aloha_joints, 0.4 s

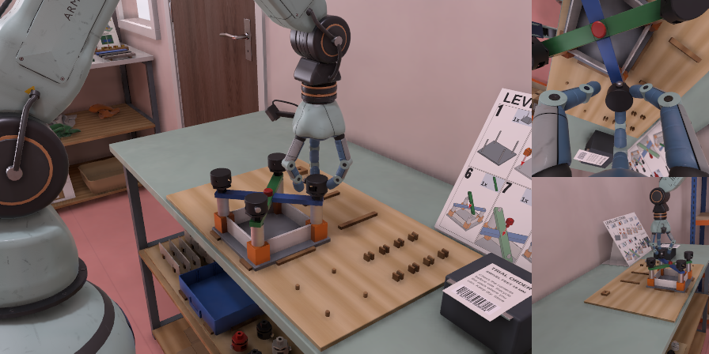R joints 16 20 108 4 43 -1, 428 -125 140, 1 0 -100, 95 -30 0, 43, tips 0 -40 146, 22 11 146, -21 12 146. Torso joints 244. Base. Camera -223 -582 517, 67 60 -42, 66 -75 -3
[0.280, 0.341, 1.893, 0.072, 0.748, -0.024, 0.30, 0.000, -0.040, 0.146, 0.022, 0.011, 0.146, -0.021, 0.012, 0.146, 0.244, 0.000, 0.000, 0.000]

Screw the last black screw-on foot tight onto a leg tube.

[0.277, 0.337, 1.898, 0.065, 0.749, 0.730, 0.13, 0.000, -0.025, 0.142, -0.006, -0.003, 0.130, 0.004, -0.002, 0.131, 0.244, 0.000, 0.000, 0.000]
